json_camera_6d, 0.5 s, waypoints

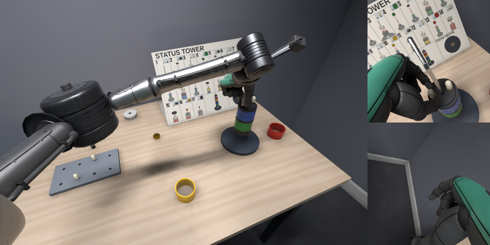R 737 25 287, 5 76 65, 27 -64 72, 49, tips 15 3 124, 15 90 125, 6 43 74, -10 40 66, -22 39 60. L 185 -68 530, 33 66 68, 24 64 -73, 8, tips 15 -30 125, 15 -63 126, 6 -43 74, -10 -40 66, -21 -39 59. Base. Head 16 31. Camera 1256, -5 -75 -66
{"right": {"position": [0.737, 0.025, 0.287], "rotation": [-0.961, -0.137, 0.239, 0.270, -0.641, 0.718], "gripper": 0.049, "thumb": [0.015, 0.003, 0.124], "index": [0.015, 0.090, 0.125], "middle": [0.006, 0.043, 0.074], "ring": [-0.010, 0.040, 0.066], "little": [-0.022, 0.039, 0.060]}, "left": {"position": [0.185, -0.068, 0.530], "rotation": [0.914, -0.404, -0.047, 0.243, 0.635, -0.733], "gripper": 0.008, "thumb": [0.015, -0.030, 0.125], "index": [0.015, -0.063, 0.126], "middle": [0.006, -0.043, 0.074], "ring": [-0.010, -0.040, 0.066], "little": [-0.021, -0.039, 0.059]}, "base": [0.000, 0.000, 0.000], "head": [0.279, 0.543]}

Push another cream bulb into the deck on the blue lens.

{"right": {"position": [0.736, 0.025, 0.287], "rotation": [-0.961, -0.137, 0.239, 0.270, -0.641, 0.718], "gripper": 0.048, "thumb": [0.015, 0.003, 0.124], "index": [0.015, 0.090, 0.125], "middle": [0.006, 0.044, 0.074], "ring": [-0.010, 0.041, 0.065], "little": [-0.021, 0.039, 0.059]}, "left": {"position": [0.183, -0.069, 0.530], "rotation": [0.913, -0.404, -0.047, 0.243, 0.635, -0.733], "gripper": 0.000, "thumb": [0.015, -0.036, 0.125], "index": [0.016, -0.057, 0.126], "middle": [0.006, -0.043, 0.074], "ring": [-0.010, -0.040, 0.066], "little": [-0.021, -0.039, 0.059]}, "base": [0.000, 0.000, 0.000], "head": [0.279, 0.543]}
